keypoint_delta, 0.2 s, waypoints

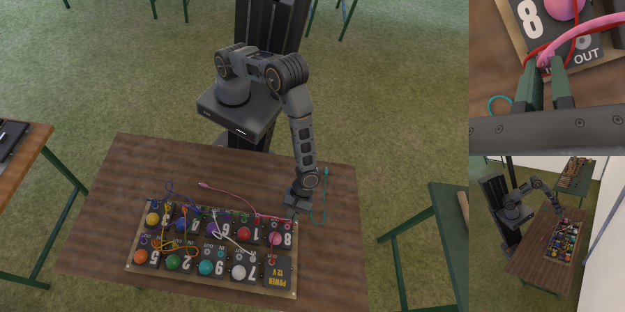R 238 971 354, -17 87 -46, -94 0 34, 13. Base. Camera 1058, 3 84 53, 100 -3 0

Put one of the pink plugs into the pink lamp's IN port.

R499510496489501504513501496 B500500500
